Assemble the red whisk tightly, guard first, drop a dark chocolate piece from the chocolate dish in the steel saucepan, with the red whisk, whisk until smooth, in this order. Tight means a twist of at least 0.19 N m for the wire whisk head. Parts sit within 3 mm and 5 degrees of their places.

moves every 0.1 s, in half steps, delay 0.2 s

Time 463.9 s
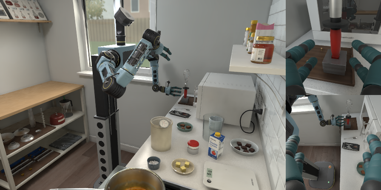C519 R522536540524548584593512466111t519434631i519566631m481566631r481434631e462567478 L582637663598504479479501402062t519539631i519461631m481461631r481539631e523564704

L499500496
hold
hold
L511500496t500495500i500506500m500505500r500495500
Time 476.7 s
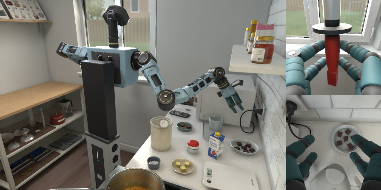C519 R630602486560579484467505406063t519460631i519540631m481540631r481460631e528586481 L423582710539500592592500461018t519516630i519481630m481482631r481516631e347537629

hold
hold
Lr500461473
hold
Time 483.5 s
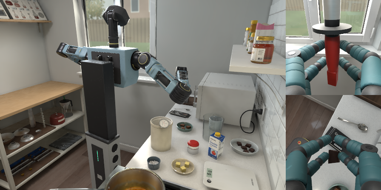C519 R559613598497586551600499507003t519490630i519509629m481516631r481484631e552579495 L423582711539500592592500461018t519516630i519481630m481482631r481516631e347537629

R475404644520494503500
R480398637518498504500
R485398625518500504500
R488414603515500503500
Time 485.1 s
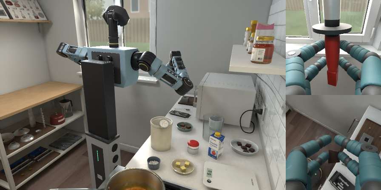C519 R553588636492577564599501511003t519490630i519509629m481516631r481484631e561584535 L422582711539500592592500461018t519516630i519481630m481482631r481516631e347537629

hold
hold
hold
B498500497
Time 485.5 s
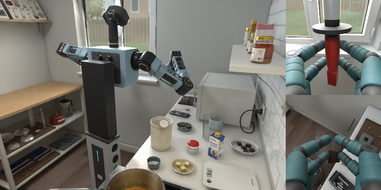C519 R554588635492577564599501511003t519490630i519509629m481516631r481484631e561584534 L422582711539500592592500461018t519516630i519481630m481482631r481516631e347537629

B493500488
B485501475
B477502462
B470502451
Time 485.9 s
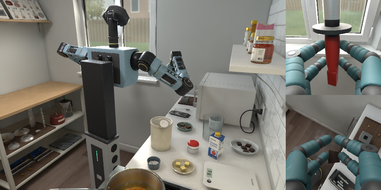C519 R555588630495577564600501507003t519490630i519509629m481516631r481484631e559584528 L427582710542500591591500458018t519516630i519481630m481482631r481516631e348537630

B465503441
B460503432
B455504425
B453505421
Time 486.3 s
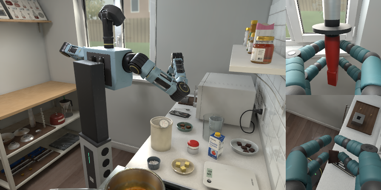C519 R557588600505577564600501491003t519490630i519509629m481516631r481484631e545584499 L443582699556500583583500444018t519516630i519481630m481482631r481516631e353537634

B452505420
B453505421
B455505424
B458504429
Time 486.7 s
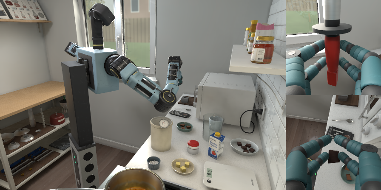C519 R552588559519577561595501469003t519490630i519509629m481516631r481484631e517584464 L464582682574500568568500426018t519516630i519481630m481482631r481516631e361537639

B462503437
B468503447
B475502458
B483501471
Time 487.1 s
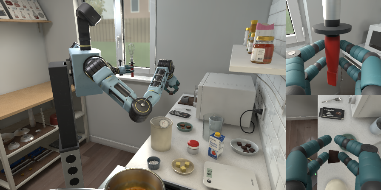C519 R541588527530577556587501452003t519490630i519509629m481516631r481484631e489584441 L477582664585500553553500415018t519516630i519481630m481482631r481516631e369537641

B490500484
B497499492
B499495489
B499489478
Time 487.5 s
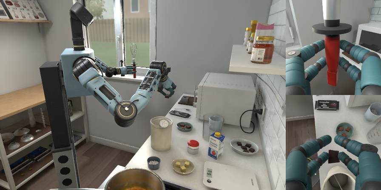C519 R536587518534577554584501446003t519490630i519509629m481516631r481484631e480584434 L481582658588500548548500412018t519516630i519481630m481482631r481516631e371537642

B498482464
B497476452
B496472442
B495468434
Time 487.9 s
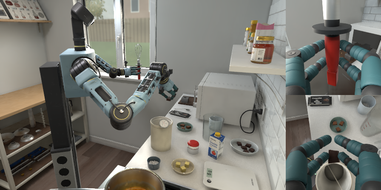C519 R537588499539577551579501439003t519490630i519509629m481516631r481484631e472584420 L495582644592500539539500408018t519516630i519481630m481482631r481516631e384537637

B495465428
B494462423
B493461420
B493461419
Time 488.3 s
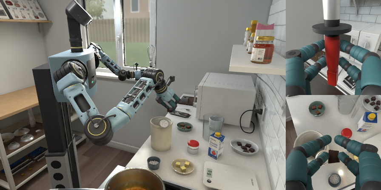C519 R532588457548577542565501424003t519490630i519509629m481516631r481484631e453584393 L520582608598500520520500402018t519516630i519481630m481482631r481516631e410537624

B494462420
B494463424
B495466430
B495470438
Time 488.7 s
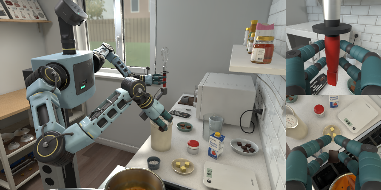C519 R513588407557577529544501410003t519490630i519509629m481516631r481484631e424584369 L540582556600500494494500400018t519516630i519481630m481482631r481516631e435537603

B496474447
B497479458
B499485469
B499491482
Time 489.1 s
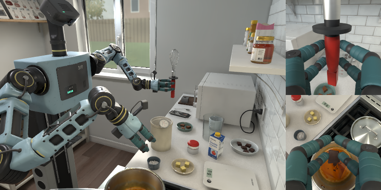C519 R498588383561577521531501405003t519490630i519509629m481516631r481484631e401584355 L545582527598500481481500402018t519516630i519481630m481482631r481516631e449537585

hold
hold
hold
hold
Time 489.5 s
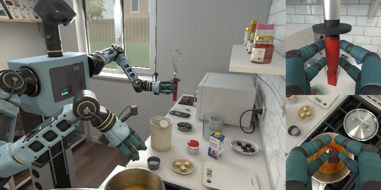C519 R495588379561577519528501404003t519490630i519509629m481516631r481484631e397584353 L546582521598500478478500402018t519516630i519481630m481482631r481516631e452537581

Lt500472485i500542470r500461475
hold
hold
hold
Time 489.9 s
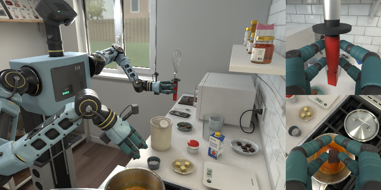C519 R495588379561577519528501404003t519490630i519509629m481516631r481484631e397584353 L546582521598500478478500402018t519516630i519481630m481482631r481516631e452537581

hold
R497520505
R496546508
R496582512
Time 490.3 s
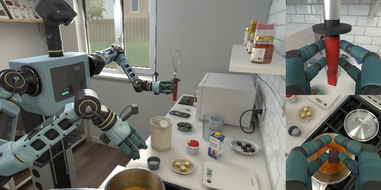C519 R495589379561577519528501404003t519490630i519509629m481516631r481484631e397584353 L546582521598500478478500402018t519516630i519481630m481482631r481516631e452537581

R497606516
R496626518
R496634520
R496640518
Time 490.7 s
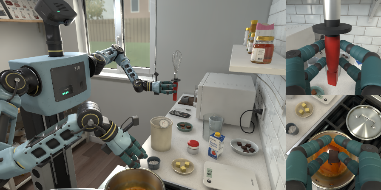C519 R495602381561577519528501404003t519490630i519509629m481516631r481484631e392589356 L546582521598500478478500402018t519516630i519481630m481482631r481516631e452537581

R495640516
R495638510
R496630506
R494608502
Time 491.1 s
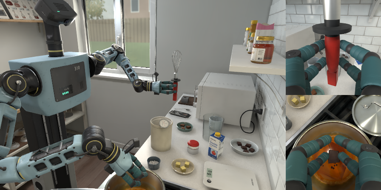C519 R495627384561577519529501404003t519490630i519509629m481516631r481484631e387595361 L546582521598500478478500402018t519516630i519481630m481482631r481516631e452537581

R496584501
R496552499
hold
hold
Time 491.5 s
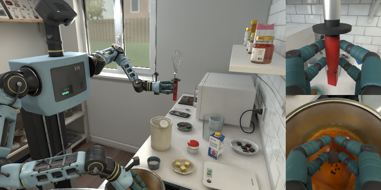C519 R495639384561577519529501404003t519490630i519509629m481516631r481484631e385598365 L546582521598500478478500402018t519516630i519481630m481482631r481516631e452537581

hold
hold
hold
Rt500496501i500504501m500497499r500503499 L494492477492502501500
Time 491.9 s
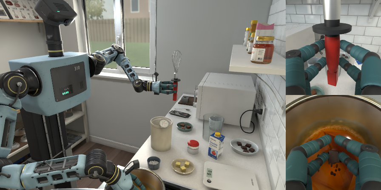C519 R495640384561577519528501404003t519490630i519509629m481516631r481484631e385598365 L546582521598500478478500402018t519516630i519481630m481482631r481516631e452537581

Rt500479504i500522505m500514502r500485502 L490486453482502504500
Rt500460503i500541504m500534501r500465501 L486476416467506507500
Rt500458500i500544501m500540500r500460500 L482470386455506511500
Rm500531498r500469498 L476464360446510514500
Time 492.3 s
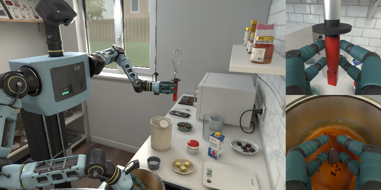C519 R495640384561577519528501404038t519471634i519526633m481527633r481473633e385598365 L545581516597500477477492403018t519516630i519481630m481482631r481516631e454539580

L469462348440512516500
Rm500507498 L461460342437514519500
R496494499i500503499 L455460342435514520500
R490476497 L448460340434516523500
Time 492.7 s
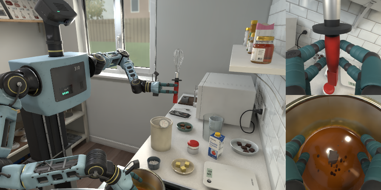C519 R495640384561577519528501404097t519443631i519557632m481557632r481443631e385598365 L542575494596500472474461411018t519516630i519481630m481482631r481516631e465547576

R484450495 L443462344432518523500e592564416
R477418493e488474470 L437464344431518526500
R470392491e485464461 L431464346429520528500
R461378486500498500500 L427466347428520531500
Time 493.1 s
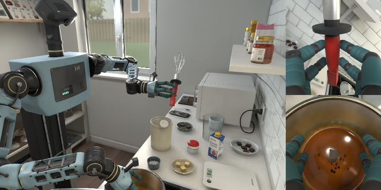C519 R493634383561577518528501404099t519442631i519558631m481558631r481442631e384597363 L534570469593500464475429434018t519516630i519481630m481482631r481516631e479557564

R455374479502494499500 L422468351427522533500
R446376472502490499500 L416470353426522538500
R438380466501486497500 L413472356425524540500
R431384460501482497500 L408474358422524545500
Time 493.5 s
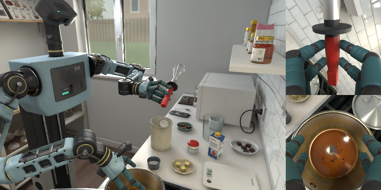C519 R487616380561577520530501405099t519442631i519558631m481558631r481442631e380589356 L523565446589500454484406469018t519516630i519481630m481482631r481516631e490568545

R428386457501480497500 L404478361422524550500
R428386455501480497500 L401480365419526555500
R427388453501480497500 L398486368417526560500
R428388455501480497500e452442484 L396492373413526568500e451570373
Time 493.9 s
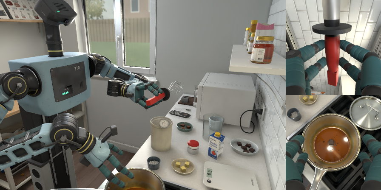C519 R477598374560576525538500408099t519442631i519558631m481558631r481442631e371578349 L509562423583501444508401511018t519516630i519481630m481482631r481516631e491579523

R430388454501480497500e464462493 L393498378409526575500e435570383
R430388456501480497500 L399508391407524580500e422570402
R431394458499480498500 L408518404406524585500
R440408466499482498500 L424530425409520588500
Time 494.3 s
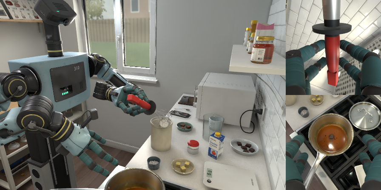C519 R465579365558575532548500412099t519442631i519558631m481558631r481442631e364571347 L492562401573501432550432554018t519516630i519481630m481482631r481516631e482590504

R454428476500486500500 L442544446414516588500
R470452485500490500500 L461566467431510572500
L478590484452506552500
L488610496474504528500
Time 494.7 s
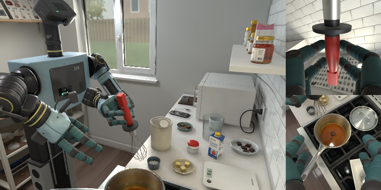C519 R458570361556574536554500416099t519442631i519558631m481558631r481442631e363569347 L483567392568500427572483567018t519516630i519481630m481482631r481516631e468601498

L494618502
L497622503496502506500
L497618505e483514531
L497604505e489510523
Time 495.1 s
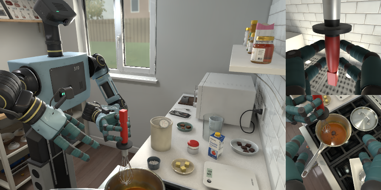C519 R458568361556574537555500417099t519442631i519558631m481558631r481442631e363569347 L482584391567500426574500567018t519516630i519481630m481482631r481516631e461606504

L497582505
L497552503
hold
hold
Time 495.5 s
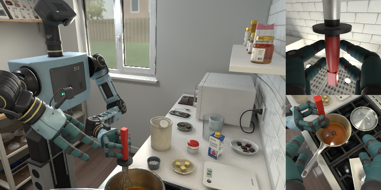C519 R457568361556574537555500417099t519442631i519558631m481558631r481442631e363569347 L482599391567500425575500567018t519516630i519481630m481482631r481516631e460607507

hold
hold
hold
L499498504
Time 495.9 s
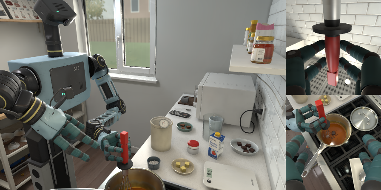C519 R457568361556574537555500417099t519442631i519558631m481558631r481442631e363569347 L482600391567500425575500567018t519516630i519481630m481482631r481516631e459607507

R499498504
R501498508
hold
hold
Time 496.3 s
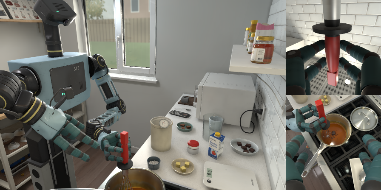C519 R458568361556574537555500417099t519442631i519558631m481558631r481442631e363569347 L482600391567500425575500567018t519516630i519481630m481482631r481516631e460607507

hold
hold
L505498460
L516498423
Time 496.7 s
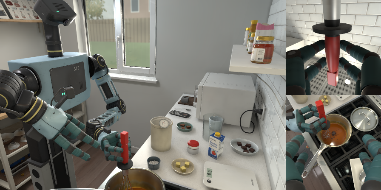C519 R458568361556574537555500417099t519442631i519558631m481558631r481442631e363568347 L482600391567500425575500567018t519516630i519481630m481482631r481516631e460607507

L536496407
L555498420
L570498464500500500500
L575498510
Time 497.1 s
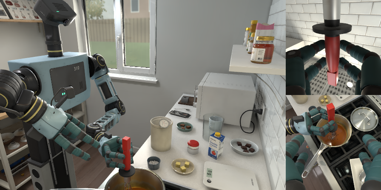C519 R458568361556574537555500417099t519442631i519558631m481558631r481442631e363568347 L486600379567500426574500567018t519516630i519481630m481482631r481516631e459605496

L554496553
L522496577
L476498572e504512560
R497498503 L443498549
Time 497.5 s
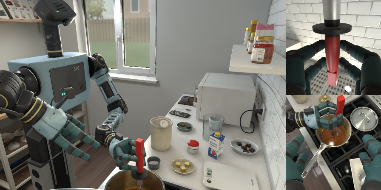C519 R458568361556574537555500417099t519442631i519558631m481558631r481442631e363568347 L496600383567500426574500567018t519516630i519481630m481482631r481516631e463604500

L426498506
L434498467
L464498438
L505498429
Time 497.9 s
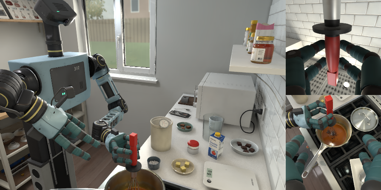C519 R458568361556574537555500417099t519442631i519558631m481558631r481442631e363568347 L487600386567500425575500567018t519516630i519481630m481482631r481516631e461606503

L544498449
L568498483
L567496528
L547498562
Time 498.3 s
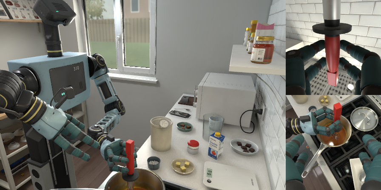C519 R458568361556574537555500417099t519442631i519558631m481558631r481442631e363568347 L490600377567500426574500567018t519516630i519481630m481482631r481516631e460604495

L505496577e516508566
L464498569e498514558
L436498535e482514523
L425498496
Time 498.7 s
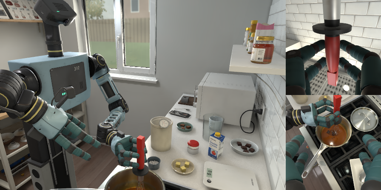C519 R458568362556574537555500417099t519442631i519558631m481558631r481442631e363568347 L494600386567500425575500567018t519516630i519481630m481482631r481516631e463605504

L445498455
L474498431
L521498436
L555498456
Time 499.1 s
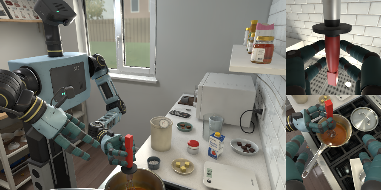C519 R458568361556574537555500417099t519442631i519558631m481558631r481442631e363568347 L485600383567500426574500567018t519516630i519481630m481482631r481516631e459606499

L570498500
L564496539
L532496569m501543469r501462476
L493496578
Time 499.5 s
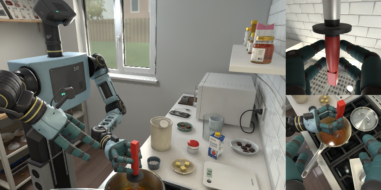C519 R458568361556574537555500417099t519442631i519558631m481558631r481442631e363568347 L494600379567500426574500567018t519516630i519481630m481482631r481516631e462604496

L452498558e493514547
L428498524
L432498479
L452498445
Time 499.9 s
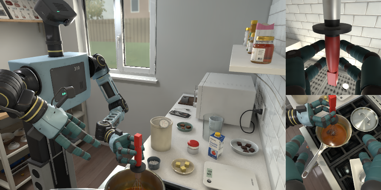C519 R458568362556574537555500417099t519442631i519558631m481558631r481442631e363569347 L489600388567500425575500567018t519516630i519481630m481482631r481516631e462606505

L493498430
L532498438
L562498472
L572496512
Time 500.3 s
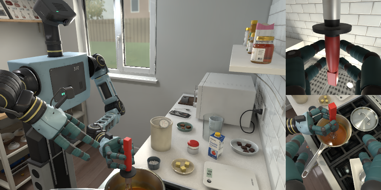C519 R458568361556574537555500417099t519442631i519558631m481558631r481442631e363568347 L487600379567500426574500567018t519516630i519481630m481482631r481516631e459605496

L554498553
L522496577
L476498572
L441496550e486514539
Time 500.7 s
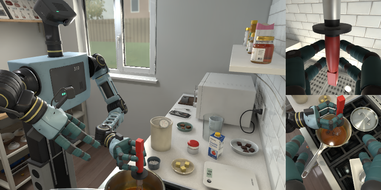C519 R458568361556574537555500417099t519442631i519558631m481558631r481442631e363568347 L496600383567500426574500567018t519516630i519481630m481482631r481516631e463604500

L426498506
L432498468
L466498438
L505498429
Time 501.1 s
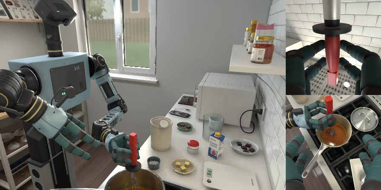C519 R458568361556574537555500417099t519442631i519558631m481558631r481442631e363568347 L487600386567500426574500567018t519516630i519481630m481482631r481516631e460606503

L546498449
L570498483
L567496528
L547498564
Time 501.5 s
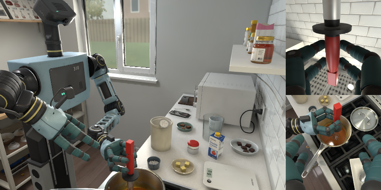C519 R458568361556574537555500417099t519442631i519558631m481558631r481442631e363568347 L490600377567500426574500567018t519516630i519481630m481482631r481516631e460604495

L503496577
L464498569e498514558
L436498535
L425498496
